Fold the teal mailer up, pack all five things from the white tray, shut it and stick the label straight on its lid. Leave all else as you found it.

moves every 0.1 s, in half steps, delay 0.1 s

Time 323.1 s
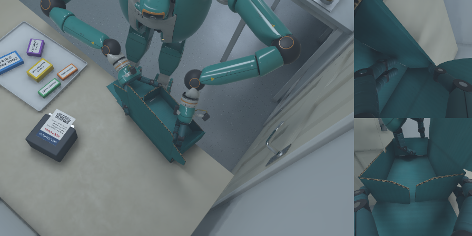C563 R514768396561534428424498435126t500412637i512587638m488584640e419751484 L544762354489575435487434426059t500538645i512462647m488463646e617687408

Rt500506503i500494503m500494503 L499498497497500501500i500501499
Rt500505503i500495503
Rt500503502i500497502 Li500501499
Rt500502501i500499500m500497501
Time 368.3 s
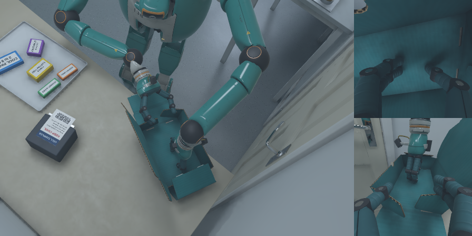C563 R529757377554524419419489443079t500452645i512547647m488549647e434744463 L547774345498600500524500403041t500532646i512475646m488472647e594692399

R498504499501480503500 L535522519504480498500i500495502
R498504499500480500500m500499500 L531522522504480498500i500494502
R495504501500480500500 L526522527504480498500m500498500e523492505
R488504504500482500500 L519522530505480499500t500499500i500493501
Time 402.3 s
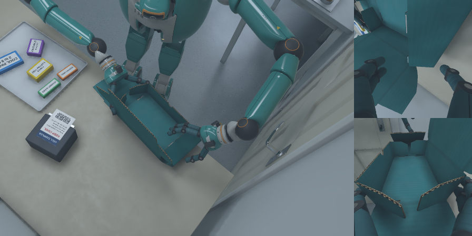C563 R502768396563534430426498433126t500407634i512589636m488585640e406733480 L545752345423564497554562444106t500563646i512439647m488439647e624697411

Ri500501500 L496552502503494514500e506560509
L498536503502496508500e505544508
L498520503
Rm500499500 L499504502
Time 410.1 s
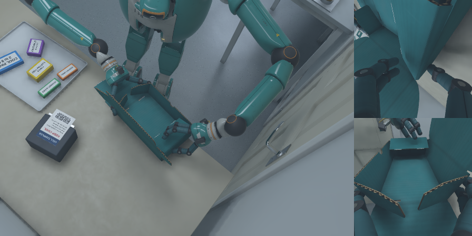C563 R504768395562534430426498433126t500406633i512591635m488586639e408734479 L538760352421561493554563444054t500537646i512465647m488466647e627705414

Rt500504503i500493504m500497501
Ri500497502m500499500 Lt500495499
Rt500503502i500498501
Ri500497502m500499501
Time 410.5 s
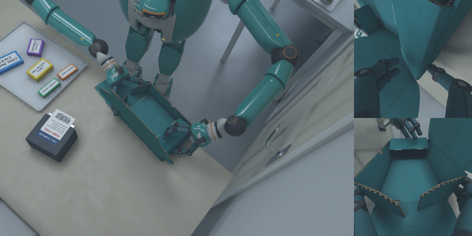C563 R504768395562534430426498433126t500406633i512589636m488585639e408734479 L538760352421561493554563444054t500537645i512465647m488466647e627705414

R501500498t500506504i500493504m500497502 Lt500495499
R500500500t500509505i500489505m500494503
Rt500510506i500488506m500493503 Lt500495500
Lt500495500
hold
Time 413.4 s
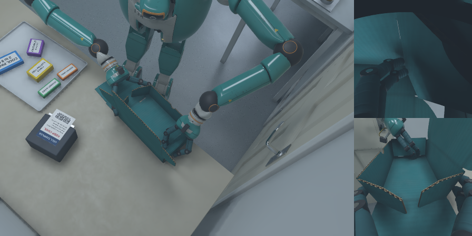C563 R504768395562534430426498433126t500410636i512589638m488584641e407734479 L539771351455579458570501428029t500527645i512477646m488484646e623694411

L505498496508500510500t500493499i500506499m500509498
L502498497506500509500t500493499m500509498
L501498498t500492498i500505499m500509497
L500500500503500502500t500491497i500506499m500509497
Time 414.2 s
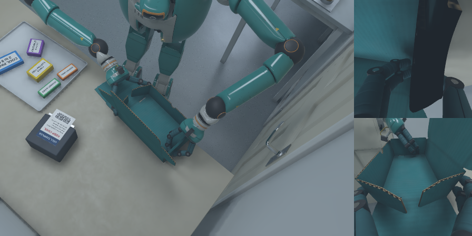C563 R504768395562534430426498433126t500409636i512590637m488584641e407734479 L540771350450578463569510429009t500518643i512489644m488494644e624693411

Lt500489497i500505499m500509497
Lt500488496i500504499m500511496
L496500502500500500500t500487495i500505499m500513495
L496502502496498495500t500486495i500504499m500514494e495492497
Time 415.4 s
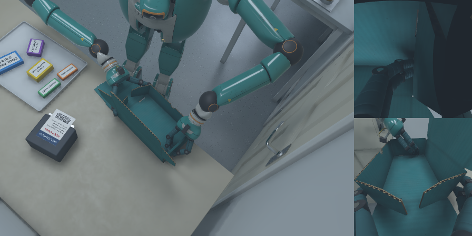C563 R504768395562534429425498433126t500409635i512590636m488585640e408734479 L540771350460579453570494429004t500517644i512496643m488497645e623693410

L498504503498500503500
L498506503496500507500
hold
hold
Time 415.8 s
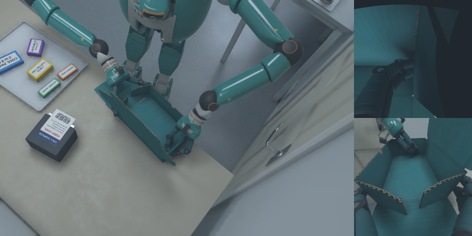C563 R504768395562534429425498433126t500409635i512590636m488585640e408734479 L540771350457576452571495429004t500517644i512496642m488497646e624694411

R504498498 L498506503498500503500
L498506503495500504500
hold
L498506503
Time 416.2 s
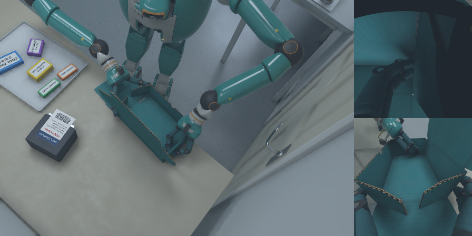C563 R504768395562534429425498433126t500409635i512590636m488585640e408734479 L540771350456574450571494430004t500517644i512496642m488497646e625695412

hold
hold
L498506503498500503500
L498506503496500507500
hold
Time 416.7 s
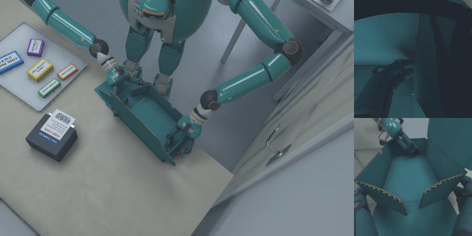C563 R504768395562534429425498433126t500409635i512590636m488585640e408734479 L540771350455573449571494430004t500517644i512496642m488497646e626696413

hold
L499506502498502503500
L502506501494502506500
hold
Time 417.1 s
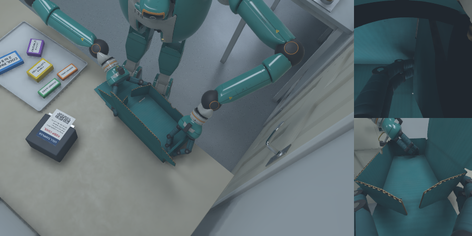C563 R504768395562534429425498433126t500409635i512590636m488585640e408734479 L540771350452571447570495429004t500517644i512496642m488497646e627698413

hold
hold
L499506502498500503500
L502506501494500506500
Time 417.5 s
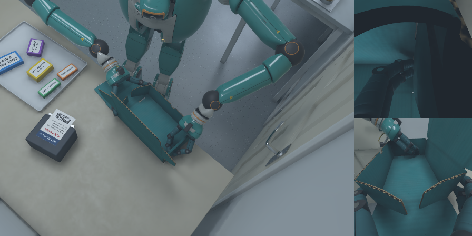C563 R504768395562534429425498433126t500409635i512590636m488585640e408734478 L540772350452569446570495429004t500517644i512496642m488497646e628698414

hold
hold
L499506502
hold
hold
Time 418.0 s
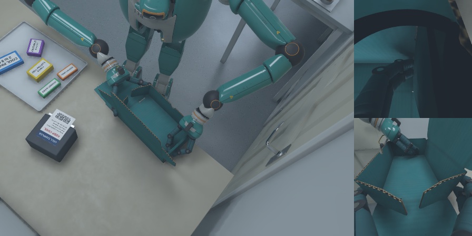C563 R504768395562534429425498433126t500409635i512590636m488585640e408734478 L540772350450567445571494429004t500517644i512496643m488497646e628700415

L499506502498500503500
L502506501496500507500
hold
hold
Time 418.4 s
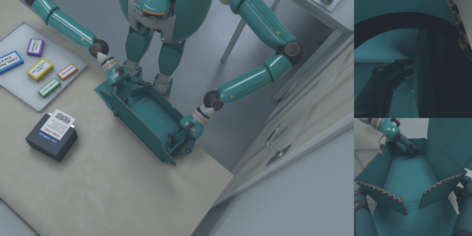C563 R504768395562534429425498433126t500409635i512590636m488585640e408734478 L541771350449565444571495430004t500517644i512496643m488496646e629701415

hold
L500508500494500506500
L500508500493500507500
L500508500493502507500
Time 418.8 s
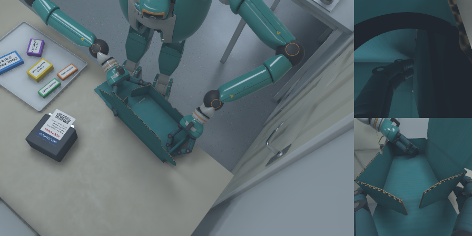C563 R504768395562534429425498433126t500409635i512590636m488585640e408734478 L541771350449564443571495430004t500517644i512496643m488496646e630701416

L500510500m500517490
hold
L500510500497500505500
hold
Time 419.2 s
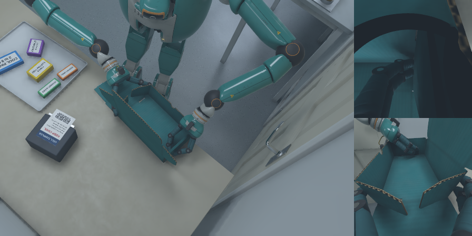C563 R504768395562534429426498433126t500409635i512590636m488585640e408734478 L541771350448564443571494430004t500517644i512496643m488497646e630701416

L500510500
hold
L498512499
L498514496
L498518496
L496518495
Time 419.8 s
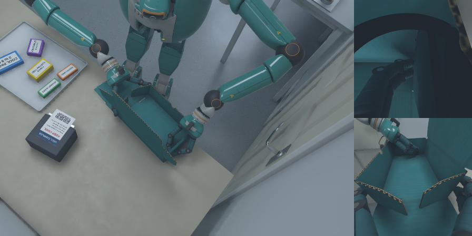C563 R504768395562534429426498433126t500409635i512590636m488585640e408734478 L541771350448564443571494430004t500517644i512496643m488497646e629701416

hold
L498518496
hold
hold
L497518493492500509500
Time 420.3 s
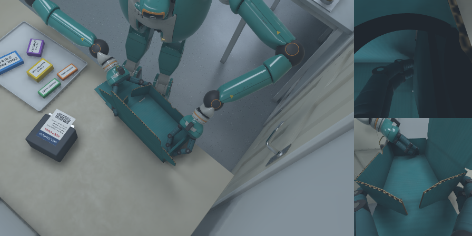C563 R504768395562534430425498433126t500409635i512590636m488585640e408734478 L540771350449565444571495429004t500517644i512496643m488497646e629701415

L497520493491500511500
Ri500498501 L497522493491500511500
L498524492488500512500
hold
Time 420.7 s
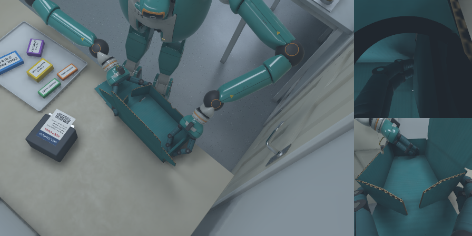C563 R504768395562534429425498433126t500410636i512590637m488585640e408734478 L540772350448563442571494430004t500517644i512496643m488497646e630702416

hold
hold
hold
L498524492490500513500
L498526492488500516500
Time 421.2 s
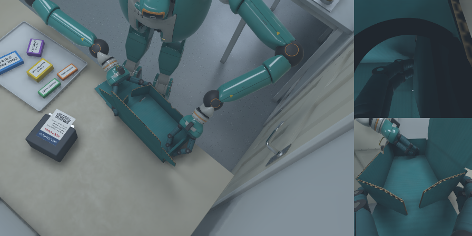C563 R504768395562534430426498433126t500410636i512590636m488585640e408734478 L540772350448563442571494430004t500517644i512495643m488496646e630703416

L497528489488502516500
L497530489488502516500
L497530489490500517500
hold
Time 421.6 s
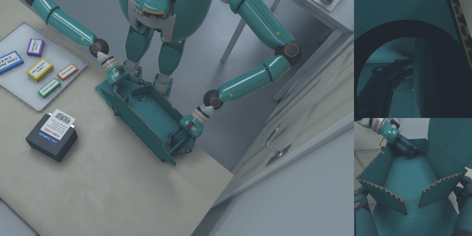C563 R504768395562534430426498433126t500410636i512590637m488585640e408734478 L540771350448560440571491430004t500516644i512495643m488496646e630704417

hold
L496528491497502517500
L496524491499502513500
L495520492500500512500
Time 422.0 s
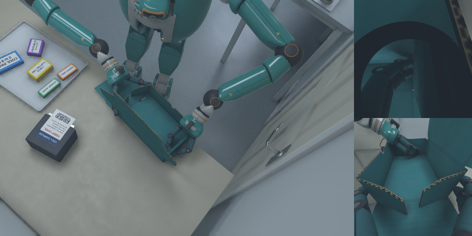C563 R504768395562534430426498433126t500410636i512590637m488585640e408734478 L540772350448562441571492430004t500516644i512495643m488496646e630703416

L497516493499502509500
L496512495500502504500
L498510496502502501500
L498506499504502500500
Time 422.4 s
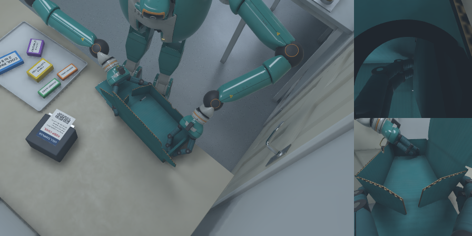C563 R505768395562534430426498433126t500410636i512590637m488585640e408734478 L540772349449564442571494430004t500516644i512495643m488496646e629702415

L500504500505502499500
hold
hold
hold
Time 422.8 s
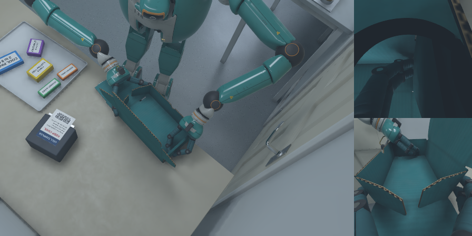C563 R505768395562534430426498433126t500410636i512590637m488585640e408734478 L540772349449566444571495429004t500516644i512495643m488496646e629700415

R501506498
R503508499
R503508499
R501508498
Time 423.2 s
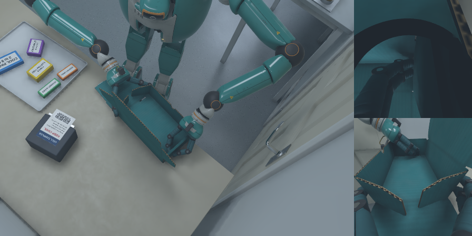C563 R505768395562534430426498433126t500410636i512590637m488585640e408735478 L540772349449566444571495429004t500516644i512495643m488496646e629700415

R501508498
R501508498
hold
R501504498
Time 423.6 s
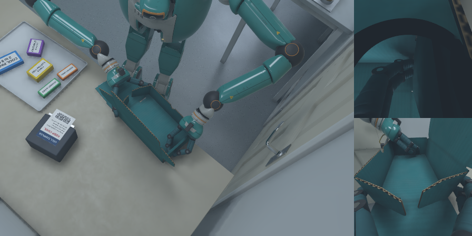C563 R505769394562534430426498433126t500409636i512590637m488585640e409736479 L540772349449566444571494429004t500516644i512495643m488496646e629700415

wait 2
Lt500480491i500489504m500492502
Li500486505m500488503
Li500485505
Ri500499500 Li500491502m500490501
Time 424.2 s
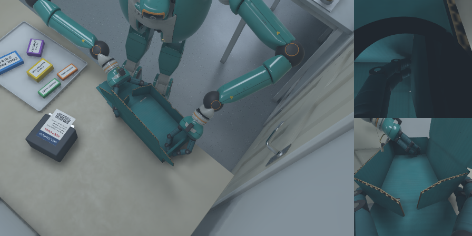C563 R505770395563534430426498433126t500408634i512589637m488584640e409736478 L541772349450566444571494430010t500512643i512483647m488486649e628700415

Rm500499501 Li500502499m500498500
Li500506498m500506498
Li500510497m500509498
Li500515494m500510498
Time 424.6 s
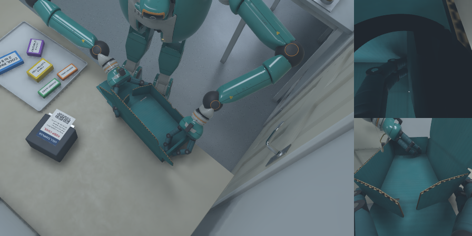C563 R505770395563534430426498433126t500407634i512589636m488585641e409736478 L541772349451566443572494430009t500511643i512484647m488485648e628700415

Li500515494m500511498
Li500515493m500511498
Li500512494m500511497
Li500511495m500512496
Li500500497m500503498
Li500493499m500497499
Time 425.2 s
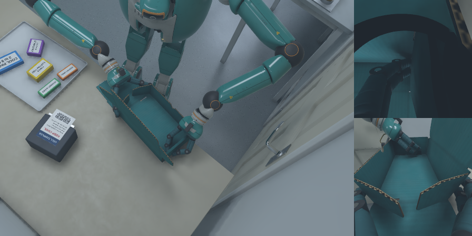C563 R505770395563534430426498433126t500407634i512589636m488585641e409736478 L540772349450566444571494430005t500512643i512490644m488491648e628700415

Lm500493499
Li500492499m500493499
Li500494501m500492499
Li500495502m500494500
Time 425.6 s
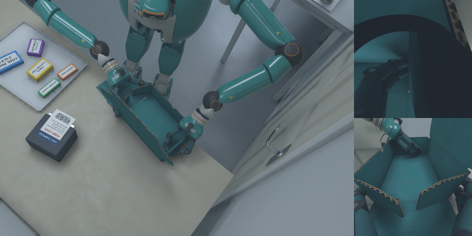C563 R505770395563534430426498433126t500407634i512589636m488585641e409736478 L541772349451566444572494430012t500511643i512482643m488483647e628700415

hold
hold
hold
hold
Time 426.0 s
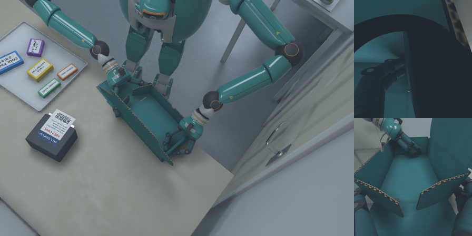C563 R505770395563534430426498433126t500407634i512589636m488585641e409736478 L541772349451566444572494430015t500510643i512478645m488479648e628700414

R499500497t500507504i500499501m500497501
Rt500511506i500497502m500495502
R501500498t500514508i500494504m500493503
Rt500515508i500492504m500492504
Rt500515508i500491505m500490505
Ri500494503m500491504
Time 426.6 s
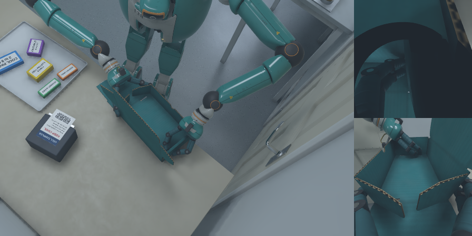C563 R506769395563534430426498433126t500412637i512586638m488583641e409736479 L541772349451566444572494430015t500510643i512478645m488479648e628700414

R499500495t500511505i500498501m500492503
Rt500508504i500501499m500495502
Rt500507504i500503499m500496502
Rt500508505i500501500m500495503
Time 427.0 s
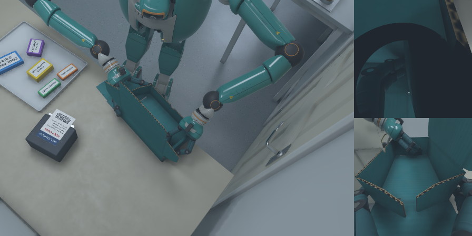C563 R506769395563534430426498432126t500412637i512585639m488582641e409736479 L541772349451566444572494430015t500510643i512478645m488479648e628700414

Rt500511506i500495503m500493503
Rt500510505m500493503 L495506504507504504500
Rt500507504i500497501m500495502 L495504504511506505500
Rt500505503i500501499m500498501 L495504504513506506500
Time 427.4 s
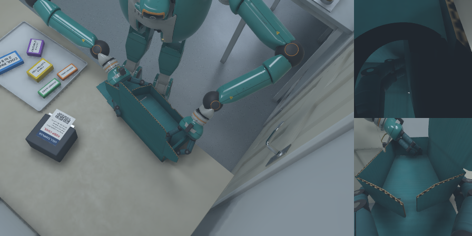C563 R506769395563534430426498432126t500412637i512584640m488582642e409735479 L541772349450568446571496430015t500510643i512478645m488479648e627698414

Rt500504503i500502499 L495504504515506507500
Rm500499501 L494502506515506507500e481464489
R502500497500502500500t500505503i500499501m500496502 L495500501513504506500e480462487
L495498501
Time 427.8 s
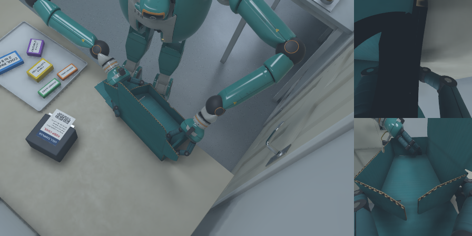C563 R505769395563534430426498433126t500411637i512587638m488585640e409735479 L541772348446571454569506428011t500506640i512478645m488478648e624691412

Rt500504502m500497501 L495500504504502500500
Rt500503502i500499501 L495498504502502501500
Ri500498501m500497502
Rt500506503i500496502m500495503
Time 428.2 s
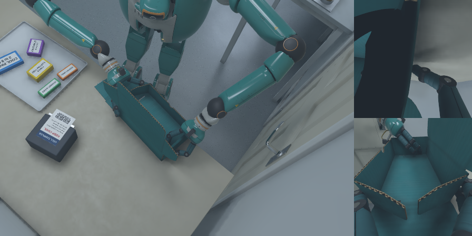C563 R505770395563534430426498433126t500411637i512587638m488585640e409736479 L541772348446572456569508428010t500505640i512478645m488478648e623690411

Rt500507504i500495502m500494503 Li500503501m500501499
Ri500496502m500495503 Li500511498m500515496
Rm500494503
Rt500508504i500496502m500494503 Li500508498m500512497
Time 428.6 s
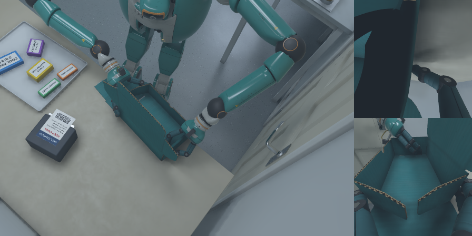C563 R505770395562534430426498433126t500412637i512585639m488584641e409736479 L541772348446572456569508428006t500505640i512482645m488482647e623690411

Lt500491495i500505499m500506499
Rt500507504
Rt500507504m500493503
Rt500509505i500494503m500491504 Li500504499
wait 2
Lt500507504i500500501m500505498
L496502502500498500500t500499501i500507498m500511496
Lt500490495i500513495m500517493
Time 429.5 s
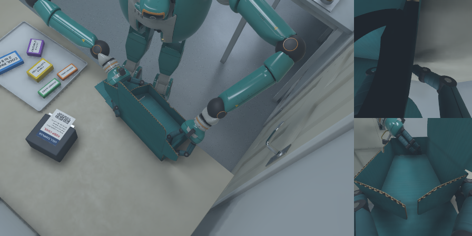C563 R505770395562534430426498433126t500413637i512585639m488584641e409736479 L540772348445571456569509428007t500508642i512485646m488484647e623690411

L498504499t500483491i500514494
Lt500482490m500515494
Lt500484492i500509497m500512496
Lt500482491i500511496m500514495
hold
Lm500515494
L497504501497498498500t500483490
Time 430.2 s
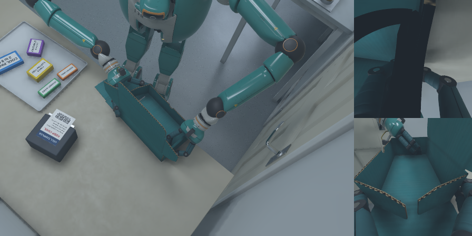C563 R505770395562534430426498433126t500413637i512585639m488584641e409736479 L540772348446571456569508428004t500508642i512488645m488486646e623691411

L497506501493498496500
L497508501491500495500
Rt500508505i500494504m500493504 L497508501490500494500
L497510501490500494500
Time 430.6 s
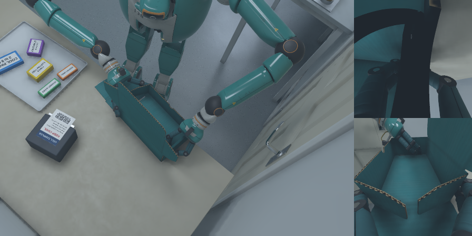C563 R505770395562534430425498433126t500413637i512585639m488584641e409736479 L540772348448570452570502428003t500508642i512488645m488487646e625694412

L496510500491500495500
Rt500505503i500494503m500495502 Lt500482490m500513495
Rt500503501i500495502m500496501
Rt500502501i500497501m500497501 L497510498498498499500
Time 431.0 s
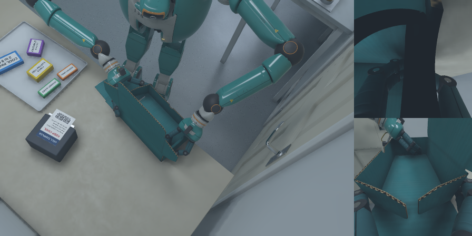C563 R505770395562534430426498433126t500412637i512586639m488584640e409736479 L540772348450570449569498428004t500508642i512487645m488487646e625695412

Rt500501500i500499500m500498501
Rt500502501i500498501m500496502
Rt500506504i500495503m500493504
Rt500510505i500491504m500490505 L497512498493498496500t500481489m500513496
Rt500510506i500490505m500489505 L495514497491498492500
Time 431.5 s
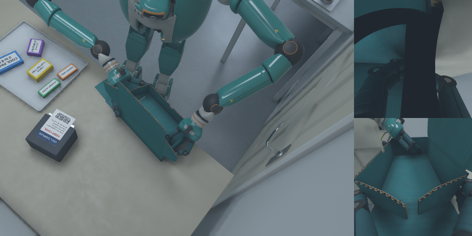C563 R505770395562534430425498433126t500412637i512586639m488584641e409736479 L540772348451570448569496428004t500508642i512487645m488487646e625696412

Rt500508504i500492504m500491504 L495514497493498493500
Rt500506503i500494503m500492504 Lt500485492i500514495m500517493
Rt500505503i500495503m500494503
Rt500504503
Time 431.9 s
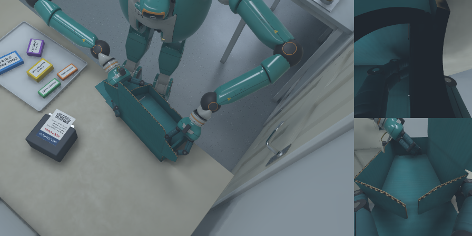C563 R505770395562534429425498434126t500413637i512585639m488584641e409736479 L539772348453570446569492428004t500508643i512487645m488488646e625697412

Rm500493503 L498514496497498501500
Ri500495503m500494503 L499514497495500504500
Rt500503502i500496502m500496502 L499514497494500506500
Rt500502501i500498501m500498501
Rt500501500i500499500
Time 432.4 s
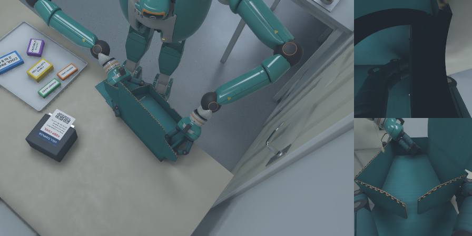C563 R505770395562534429425498433126t500411637i512586639m488584640e409736479 L539772348452569446569492428004t500509643i512488645m488488646e625697412

Rt500501500i500501500
hold
Rt500503502i500497502m500495503
Rt500506504i500493504m500493504 L499516495492500505500
Ri500493503 L499518495491500506500
Rt500504502i500495502m500494502 L497520493492500509500
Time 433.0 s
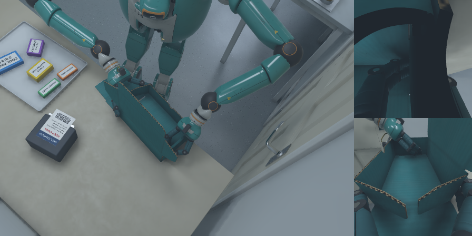C563 R505769395562534429425498434126t500412637i512586639m488584641e409736479 L539772348452568445569492428004t500509643i512487645m488488646e625698412

Rt500502501i500498501m500496502 L497522493492500509500
Rt500501500m500497501
Rt500502501m500496502 L497522493490500508500
Rt500503502i500497502m500495503
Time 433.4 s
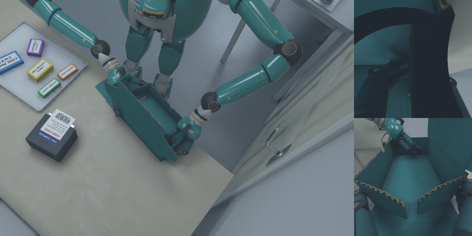C563 R505770395562534429425498434126t500411636i512586639m488584640e409736479 L539772348451568445569491428004t500509643i512487645m488488646e625698412

Rt500505503i500495502m500494503
Rt500506504i500494503m500493504
Rt500505503i500495502m500494503 L497524493490498513500
Rt500504503i500497502 L497524493487498513500
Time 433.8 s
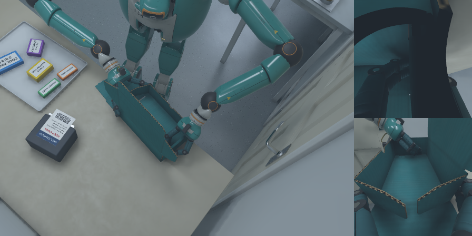C563 R505769395562534429425498434126t500412637i512585639m488584641e409736479 L539772348451567444569490428004t500509643i512487645m488488646e626698412

Rt500502501i500498501m500496502 L495528492489500514500
Rt500501501i500499501m500497502 L496530491490498517500
Rt500501500i500499500m500498501
Ri500501500
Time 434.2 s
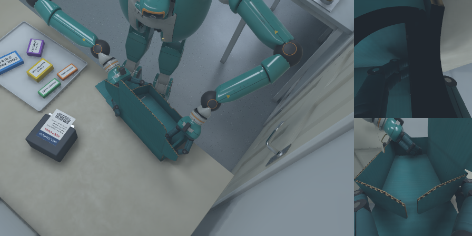C563 R505769395562534429425497433126t500411637i512586639m488585641e409736479 L539772348451565442567485427004t500509643i512487645m488489646e626699413

Rt500501500
hold
Rt500503502i500497501m500495502
Rt500505503m500494503 L495526492
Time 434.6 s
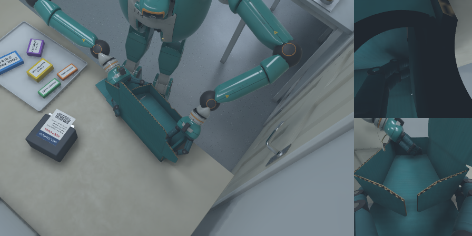C563 R505770395562534430426498433126t500411636i512587639m488584641e409736479 L539772348452565442569487429004t500509643i512487645m488489646e626700413

Ri500497501 L497524493
Rt500505503 L497524493495500516500
Rt500506503m500494503 L499522495
Ri500498501 L499520495493500515500
